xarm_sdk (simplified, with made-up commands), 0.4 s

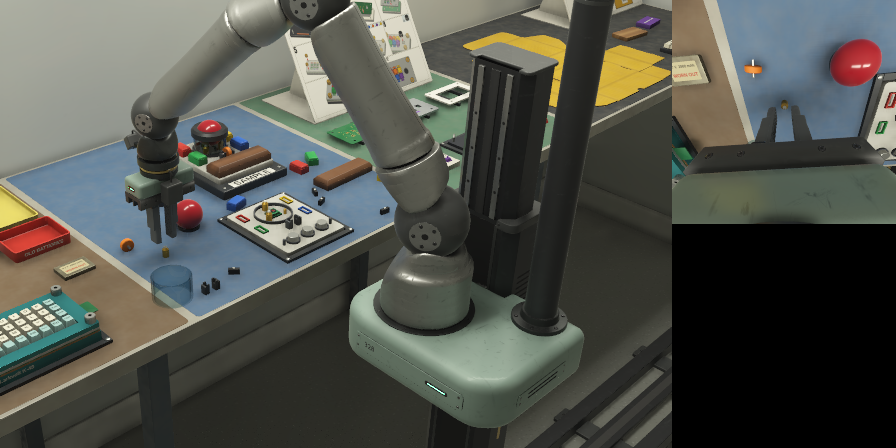R 249 -424 49, 0 0 -100, -100 0 0, 21. Base. Camera 1028 763 883, -62 -61 -50, -71 70 3
arm.set_servo_cartesian([248.6, -424.3, 48.7, 180.0, -0.2, -90.1])
arm.set_gripper_position(161)
base.move(0.0, 0.0, 0.0)

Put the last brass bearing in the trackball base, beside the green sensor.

arm.set_servo_cartesian([247.2, -424.2, 38.8, 180.1, -0.3, -90.1])
arm.set_gripper_position(192)
base.move(-0.2, 0.0, 0.0)
